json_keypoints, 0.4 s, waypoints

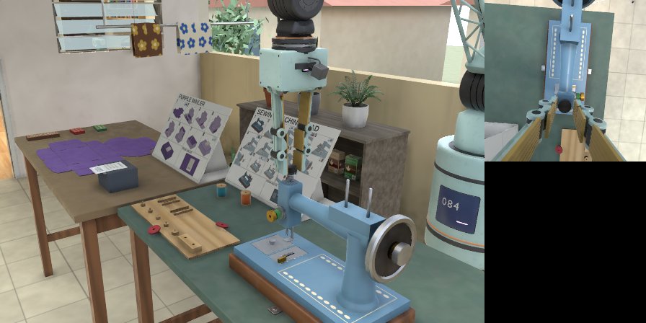R 731 -71 294, 0 0 -100, 100 -7 0, 35. Base. Camera 1348 634 610, -54 -78 -32, -82 57 -1
{"arm": {"points": [730.8, -70.6, 413.9, 703.2, -68.8, 294.0, 758.0, -72.5, 293.9]}, "base": [0.0, 0.0, 0.000]}

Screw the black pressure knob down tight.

{"arm": {"points": [730.6, -70.3, 414.2, 708.0, -86.1, 294.2, 753.0, -54.7, 294.1]}, "base": [0.1, 0.1, 0.001]}
